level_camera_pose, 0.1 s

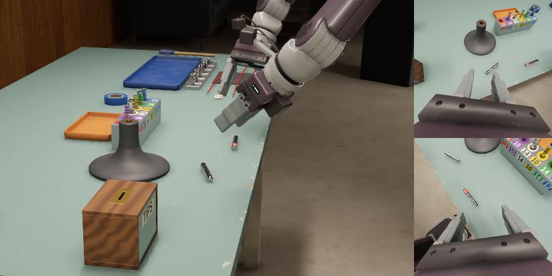R 83 380 1488, -34 82 -45, -82 -2 58, 82. L 49 338 1133, -59 70 41, 60 4 80, 40. Camera 1296, 1 31 95, 100 -2 0
R521595622466582455418498558082 L512584533441570541560504580040

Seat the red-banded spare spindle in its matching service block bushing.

R523589635453583469441496581094 L513588548453571553577505563040
